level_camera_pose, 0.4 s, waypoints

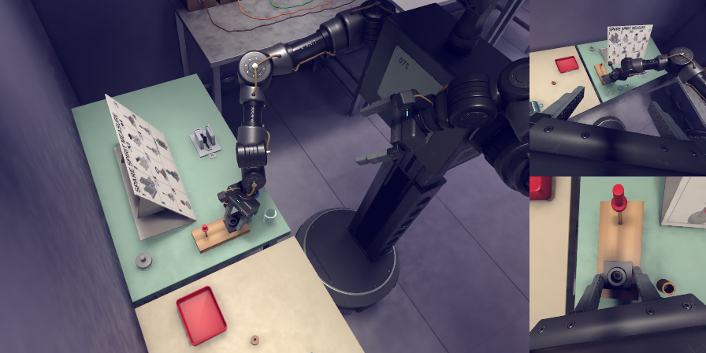R -37 1111 589, -28 93 -25, -68 0 74, 52. L 244 584 518, -64 73 23, 17 -16 97, 110. Base. Camera 1162, 5 82 57, 100 -6 0
R491778397472593475432500574052 L561646379436573523517484597110 B500500500

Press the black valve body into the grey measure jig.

R491778397473593475433500574000
